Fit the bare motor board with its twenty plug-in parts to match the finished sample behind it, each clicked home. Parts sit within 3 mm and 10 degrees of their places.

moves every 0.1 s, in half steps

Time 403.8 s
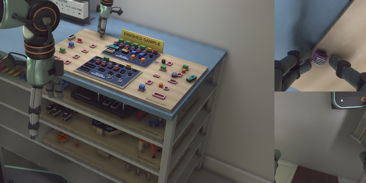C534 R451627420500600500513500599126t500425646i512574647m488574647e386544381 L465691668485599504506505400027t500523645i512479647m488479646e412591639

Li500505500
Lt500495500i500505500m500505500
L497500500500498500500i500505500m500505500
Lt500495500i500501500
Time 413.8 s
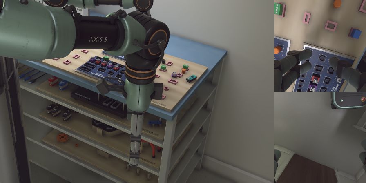C534 R504627402500600500502500600126t500425646i512574647m488574647e444544356 L511672572500600500473500404028t500523645i512478646m488478647e431613581

B519489508
L493498505
hold
hold
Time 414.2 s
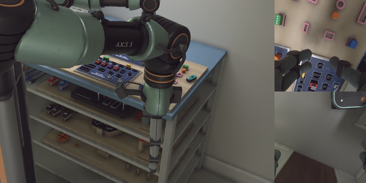C534 R510627401500600500500500600126t500425646i512574647m488574647e451544354 L515672571500600500474500403028t500523645i512478646m488478647e434613578

hold
hold
hold
hold
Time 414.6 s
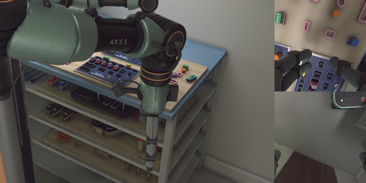C534 R510627401500600500500500600126t500425646i512574647m488574647e450544354 L514672571500600500474500403028t500523645i512478646m488478647e435613578

hold
hold
hold
L515510489500492500500t500499500i500501500m500502500
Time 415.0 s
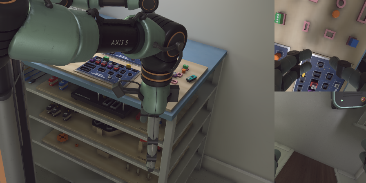C534 R509627401500600500500500600126t500425646i512574647m488574647e450544354 L514672571500600500474500403028t500523645i512478646m488478647e435613578

L535524473500484500500t500497500
L558536453500474500500t500488496i500509498m500510497
L569538444500470500500t500497499i500502499m500503499
L564538447500472500500t500488496i500510497m500510497
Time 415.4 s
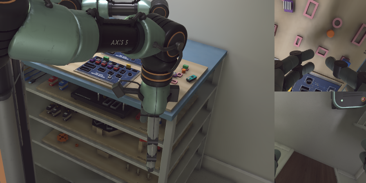C534 R510627400500600500500500600126t500425646i512574647m488574647e450544354 L525679563500600500490500401015t500516643i512483645m488484645e446617564

L545536462500478500500t500504502i500497501m500497501
L522530482t500496500i500503500m500503500
L507522495500496497500t500506503i500496502m500495502
L499512501
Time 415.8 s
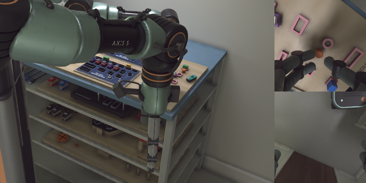C534 R510627401500600500500500600126t500425646i512574647m488574647e450544354 L532685558500600500500500400013t500515644i512484645m488485645e452618558

hold
hold
hold
L501506501
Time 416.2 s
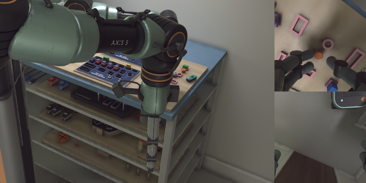C534 R510627401500600500500500600126t500425646i512574647m488574647e450544354 L531686558500600500500500400020t500519646i512482646m488482646e452618558

L501514501
L499520501
L499520501
L499516501
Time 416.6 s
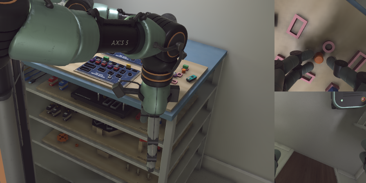C534 R510627401500600500500500600126t500425646i512574647m488574647e450544354 L532689558500600500500500400020t500519646i512482646m488482646e453618558

L499510501
hold
L499502501
hold
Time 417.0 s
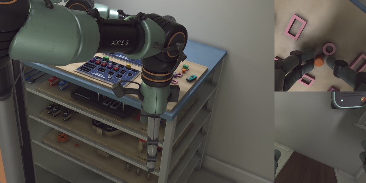C534 R510627401500600500500500600126t500425646i512574647m488574647e450544354 L532691558500600500500500400020t500519646i512482646m488482646e453617557

hold
Lt500495500i500503500m500504500
L496498502i500504500
Lt500495500i500504500m500505500
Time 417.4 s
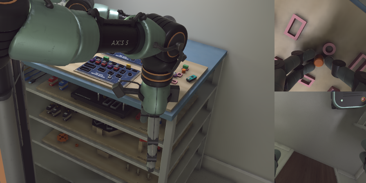C534 R510627401500600500500500600126t500425646i512574647m488574647e450544354 L532691558500600500500500400013t500515646i512485646m488485646e453617557

Lt500497500i500504500m500504500
L499498501500498500500t500497499i500502500m500502500
Lt500491496i500506498m500506498
L499492501t500486494i500509496m500509496
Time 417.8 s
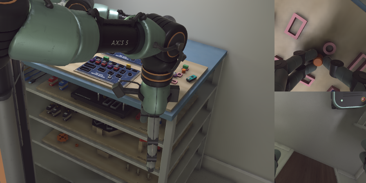C534 R510627401500600500500500600126t500425646i512574647m488574647e450544354 L532691558500600500501500400006t500511644i512487646m488488646e453617557

L499484501t500489495
L499468501t500492497i500508497
L494454500m500506498
L476454506500488500500t500493497
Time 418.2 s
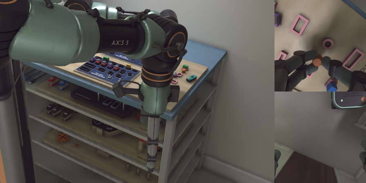C534 R510627401500600500500500600126t500425646i512574647m488574647e450544354 L531684558501600500501500400004t500510644i512488646m488490645e452618558

L451462510501472501500
L419474516501452501500t500493497i500507497m500505498
L395484518504436501500t500494498i500507498m500504499
L374492521504424501500i500506498
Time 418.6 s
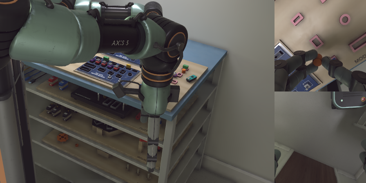C534 R510627401500600500500500600126t500425646i512574647m488574647e450544354 L514679560500600502537502407005t500510645i512488646m488489646e438617561

L367498523503420503500
L372502522503422503500t500495498i500505498m500503499
L381506522502426504500t500496498i500504499m500502499
L407510516500442503500t500497499i500503499
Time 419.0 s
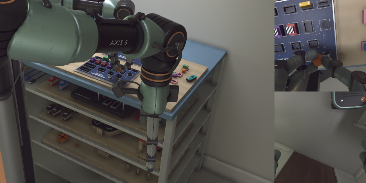C534 R509627400500600500500500600126t500425646i512574647m488574647e450544354 L489680564497600503579504439005t500510645i512487646m488489646e414610568

L433514512500458503500t500498499m500501499
L464518508501478501500
L486518504
L499512501t500497499
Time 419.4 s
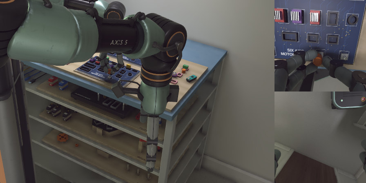C534 R509627401500600500500500600126t500425646i512574647m488574647e450544354 L482683565496600503587505450006t500511645i512487646m488489646e408606571

Lt500496498i500505498m500503499
Lt500495498
L497500500m500504499
Lt500494498i500506498
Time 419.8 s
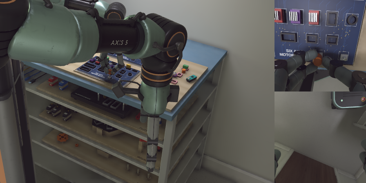C534 R510627401500600500500500600126t500425646i512574647m488574647e450544354 L482684565495600503586505450005t500511645i512488646m488489646e408606570

L499502499501500499500
L500504497503500497500
L498508496t500495498i500505498
L494510497t500496498m500503499
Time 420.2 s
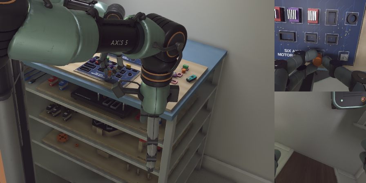C534 R510627400500600500500500600126t500425646i512574647m488574647e450544354 L482685565497600504587505450005t500511645i512488646m488489646e407606568

L497510500t500496499i500504499
L499510501t500497499
Lt500496499
Lm500502499
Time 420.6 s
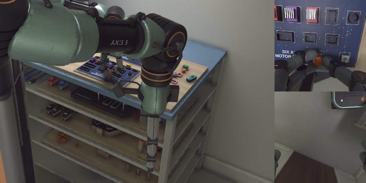C534 R510627401500600500500500600126t500425646i512574647m488574647e450544354 L482687564497600504587505450006t500511645i512488646m488489646e407607567

Lt500497499i500503499
Lt500498499m500501500
Li500502499
L499500501t500499500i500501500m500501500
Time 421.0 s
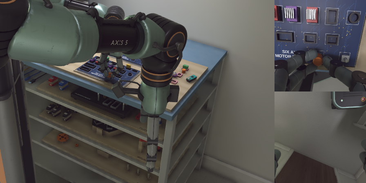C534 R510627401500600500500500600126t500425646i512574647m488574647e450544354 L482687564497600504587505450006t500511645i512487646m488489646e407607567

Lt500501500i500499500m500499500
L499502501t500502500i500498500m500498500
Lt500503500i500496500m500496500
L499500501t500504500i500495500m500495500
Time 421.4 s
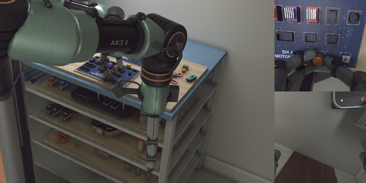C534 R510627400500600500500500600126t500425646i512574647m488574647e450544354 L482687565497600504587505450011t500514646i512485646m488486646e408607567

Lt500505500i500495500m500495500
Li500498500m500497500
hold
Li500501500
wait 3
L497498503
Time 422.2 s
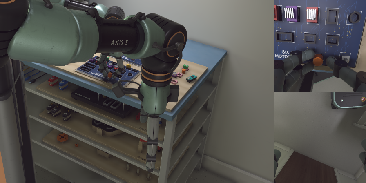C534 R510627400500600500500500600126t500425646i512574647m488574647e450544354 L482687565497600504587505450019t500518646i512482646m488483646e408607567

L496496504
L496486502
L496476502
L489474506500500506500
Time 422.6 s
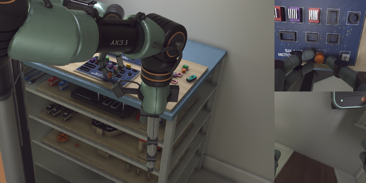C534 R510627401500600500500500600126t500425646i512574647m488574647e450544354 L481684565497600504587505450019t500518646i512482646m488482646e407606569

L482482514502500510500
L478492515502500510500
L481498512503500508500
L488506508
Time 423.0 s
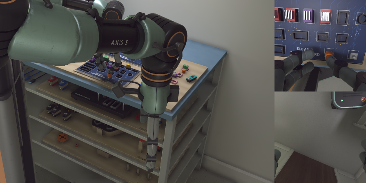C534 R510627401500600500500500600126t500425646i512574647m488574647e450544354 L478682567491599506586511450019t500518646i512482646m488482646e406605571

L497512503
L501520499t500501500
L501530499
L500528500t500505502
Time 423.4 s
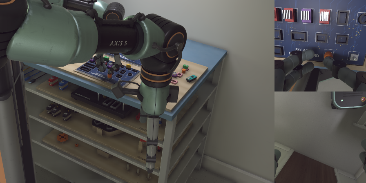C534 R509627400500600500500500600126t500425646i512574647m488574647e450544354 L479684567491599506586511450013t500512642i512482646m488482646e407606570

Lt500508504
Lt500512506
Lt500514507
L492516506t500516508
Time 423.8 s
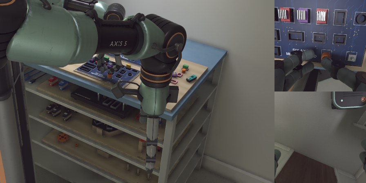C534 R509627400500600500500500600126t500425646i512574647m488574647e450544354 L479684566491599506586510450011t500510641i512482646m488482646e408606570

L495504503500500503500t500518508
L501490501500502500500t500519508
L523484507499516499500t500519507
L546482517499532499500t500516505
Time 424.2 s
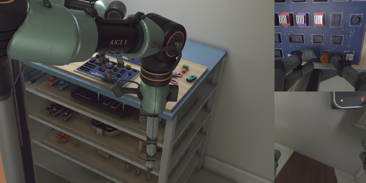C534 R509627401500600500500500600126t500425646i512574647m488574647e450544354 L482682567492600506582510444029t500528649i512482646m488482646e408606571

L572484530497554497500t500496499
L593488540496574496500t500490496
L610492548496590496500t500489496
L619494553494596497500
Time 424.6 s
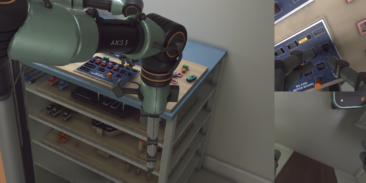C534 R510627400500600500500500600126t500425646i512574647m488574647e450544354 L501680576498600506542506410021t500520646i512482646m488482646e422610579

L619498553494596497500
L618500552493596499500
L612504549493592499500
L604506545494584500500
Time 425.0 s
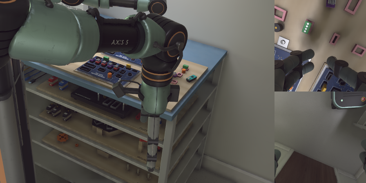C534 R510627401500600500500500600126t500425646i512574647m488574647e450544354 L525680586500600501478501402020t500519645i512482646m488482646e444611584

L581510535496566499500
L558514525497550500500
L526520513499528499500
L509518505
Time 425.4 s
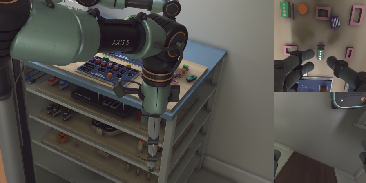C534 R510627401500600500500500600126t500425646i512574647m488574647e450544354 L536684591500600499450499413020t500519645i512482646m488482646e458611584

L497512500
hold
L497500500
hold
L499500501
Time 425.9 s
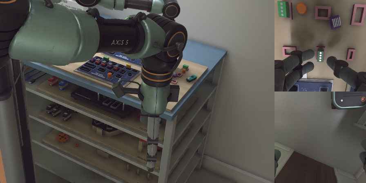C534 R510627401500600500500500600126t500425646i512574647m488574647e450544354 L536685591500600500450500413020t500519645i512482646m488482646e458611583

L500504500
L499512499
L499516499
L497518500
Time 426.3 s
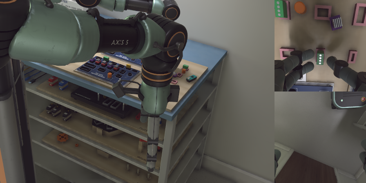C534 R510627401500600500500500600126t500425646i512574647m488574647e450544354 L536688591500600500450500413020t500519645i512482646m488482646e459611582

L499514501
L499510501
L500502500500500500500
hold
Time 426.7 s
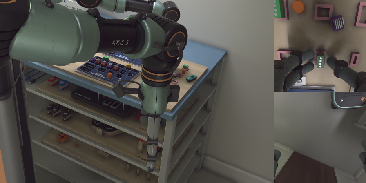C534 R510627401500600500500500600126t500425646i512574647m488574647e450544354 L536689591500600500450500413020t500519645i512482646m488482646e459611581

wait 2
Lt500495500i500505500m500504500
L499500501500502500500
Lt500495500m500504500
L499498501500500500500t500495500i500505500m500505500
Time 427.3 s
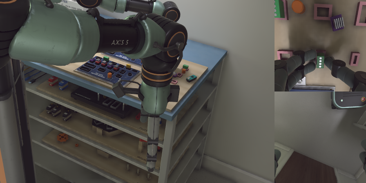C534 R510627401500600500500500600126t500425646i512574647m488574647e450544354 L536690591500600500449500414012t500515646i512487646m488486646e460611581

L497498500500498500500
L497498500t500489495i500508497m500508497
L497494500t500479488i500516492m500515492
L499484501t500477487i500517491m500517491
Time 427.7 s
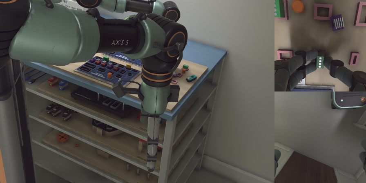C534 R510627401500600500500500600126t500425646i512574647m488574647e450544354 L536689590500600500450500413007t500512645i512488646m488488646e459611581

L499468501t500481490i500515493m500515493
L496456502t500480490i500518492m500517493
L479456503t500479489i500519492
L459464504501500499500i500519491m500518492
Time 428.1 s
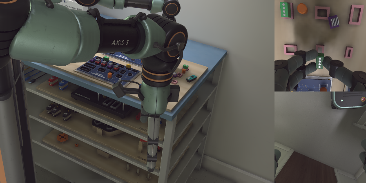C534 R510627401500600500500500600126t500425646i512574647m488574647e450544354 L535682591500600500450500413006t500511644i512488646m488488646e456611585

L432476504501500499500
L411482506504500498500
L396490508
L390494509503500497500
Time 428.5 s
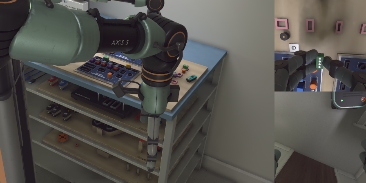C534 R510627401500600500500500600126t500425646i512574647m488574647e450544354 L519678592501600502450503413006t500511644i512488646m488488646e439607593

L387500509503500497500
L390502509
L390504509503500500500
L401506508503500500500
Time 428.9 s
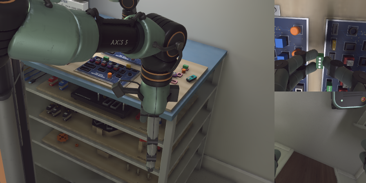C534 R510627401500600500500500600126t500425646i512574647m488574647e450544354 L496678593503600505450505413006t500511644i512488646m488488646e420594604

L422510506
L444514503501500499500
L470520503
L489526501
